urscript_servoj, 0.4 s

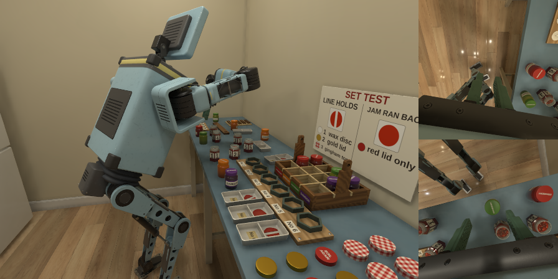R joints 134 14 -97 99 -63 79 113, 406 26 173, -22 12 -97, 52 85 -1, 68. L joints 121 75 -65 137 110 -107 114, 329 313 224, -1 0 -100, 75 -66 -1, 22. Torso joints 370. Base. Camera -410 -960 460, 62 72 -32, 76 -65 -1
servoj([2.3413, 0.2388, -1.6979, 1.7357, -1.1002, 1.3717, 1.9804]) # right
rq_move(98) # right
servoj([2.1057, 1.3008, -1.1423, 2.3987, 1.9145, -1.8692, 1.9974]) # left
rq_move(204) # left
set_torso([0.370])
set_base([0.000, 0.000, 0.0000])

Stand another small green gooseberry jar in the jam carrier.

servoj([2.2461, 0.1947, -1.7630, 1.7244, -1.1954, 1.2871, 1.9701]) # right
servoj([2.1056, 1.3021, -1.1420, 2.3991, 1.9149, -1.8683, 1.9966]) # left
